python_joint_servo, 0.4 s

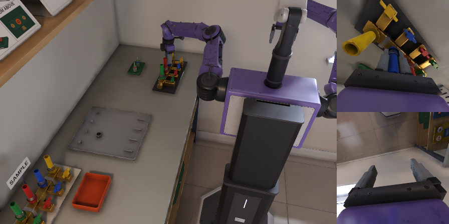R joints 135 10 54 68 106 107 -171, 544 -59 291, 0 0 -100, 0 100 0, 94. L joints 109 -1 -64 70 88 -88 87, 529 544 88, 0 0 -100, -85 -53 0, 25. Torso joints 737. Base. Camera -910 156 1046, 71 19 -68, 26 -97 -1
right.servo_j([2.365, 0.175, 0.948, 1.194, 1.849, 1.871, -2.990])
right.gripper.move(0.094)
left.servo_j([1.902, -0.011, -1.125, 1.222, 1.543, -1.539, 1.513])
left.gripper.move(0.025)
torso.move(0.737)
base.move(0.000, 0.000, 0.000)

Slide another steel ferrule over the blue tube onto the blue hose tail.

left.servo_j([1.900, -0.001, -1.118, 1.214, 1.544, -1.540, 1.513])
left.gripper.move(0.038)
